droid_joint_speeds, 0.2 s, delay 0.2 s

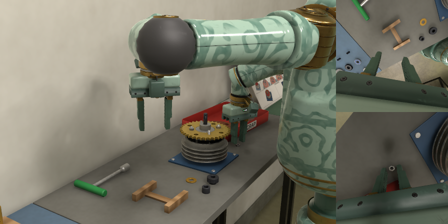R joints 56 40 -84 116 87 -103 -47, 346 -148 866, 0 0 -100, 42 91 0, 23. L joints 105 71 -103 128 122 -103 43, 359 305 1052, 0 1 -100, -71 -70 0, 49. Torso joints 391. Base. Camera -196 1081 1402, 53 -79 -32, -83 -56 0

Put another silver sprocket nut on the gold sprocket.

[-0.02, 0.00, -0.01, -0.02, -0.04, 0.03, -0.02, 0.79, 0.00, 0.00, 0.00, 0.00, 0.00, 0.00, 0.00, 0.55, 0.000, 0.000, 0.000, 0.00]
